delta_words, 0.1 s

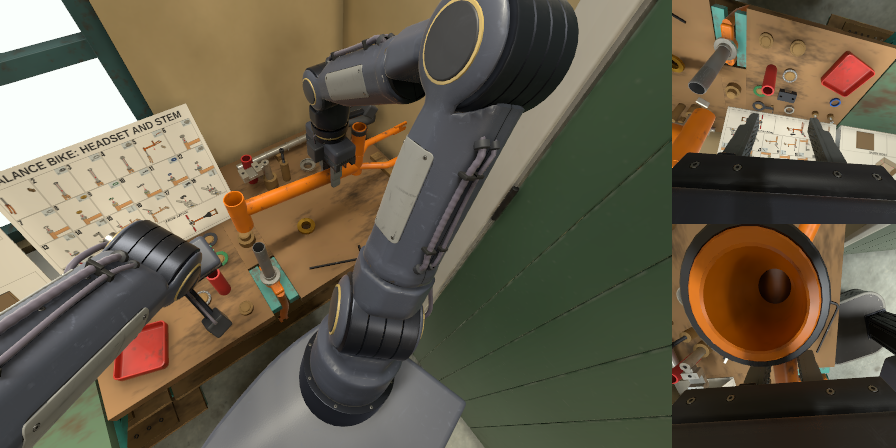R -12 538 482, 0 100 0, 57 0 -82, 28. L -244 490 213, -29 91 31, -74 0 -67, 59. Base. Camera 1512, 0 84 55, 100 0 0

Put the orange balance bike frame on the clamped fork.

R right 19 up 23 near 27 tipaway 0 close 12 L right 0 tipaway 0 B500500500
